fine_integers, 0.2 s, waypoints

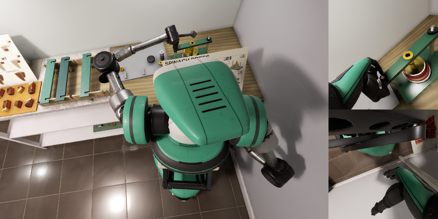R 37 -255 725, -67 -58 -46, 40 23 -89, 96, tips 15 -12 123, 21 106 124, 4 106 125, -13 107 122, -28 104 102. L 551 70 1008, 0 0 -100, -100 -7 0, 11, tips 17 -28 107, 18 -65 108, 6 -44 67, -10 -42 60, -22 -40 54. Base. Camera -177 43 1778, 39 9 -91, 4 -100 -8
3658,-25492,72529,-10864,-21296,13568,9600,1497,-1203,12307,2110,10566,12423,396,10634,12532,-1254,10670,12162,-2815,10437,10222,55102,7004,100823,-22983,21373,-25,1119,1726,-2816,10664,1820,-6458,10790,614,-4411,6745,-971,-4163,5951,-2157,-4022,5399,0,0,0

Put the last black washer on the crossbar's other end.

3657,-25467,72542,-10862,-21295,13569,9600,1492,-1201,12307,2112,10562,12425,393,10631,12533,-1256,10666,12164,-2816,10434,10224,55122,6978,100830,-22981,21376,-31,1616,1726,-2416,10664,1820,-6858,10790,616,-4411,6755,-1001,-4220,5788,-2077,-4056,5348,1,39,12
